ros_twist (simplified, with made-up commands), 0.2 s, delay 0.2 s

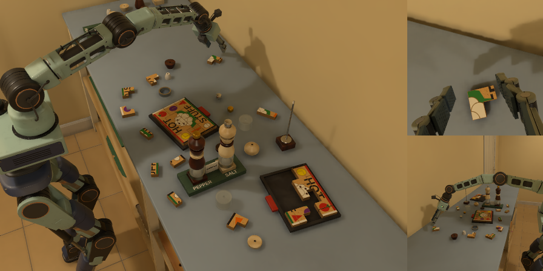R 833 251 79, 45 31 -84, 56 -83 0, 67. Base. Camera 97 -1152 1135, 30 63 -72, 90 -43 0

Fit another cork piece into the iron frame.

twist: {linear: {x: 0.000, y: -0.011, z: -0.035}, angular: {x: 0.00, y: 0.00, z: 0.00}}
gripper: {position: 0.067}
cmd_vel: {linear: {x: 0.000, y: 0.000}, angular: {z: 0.00}}
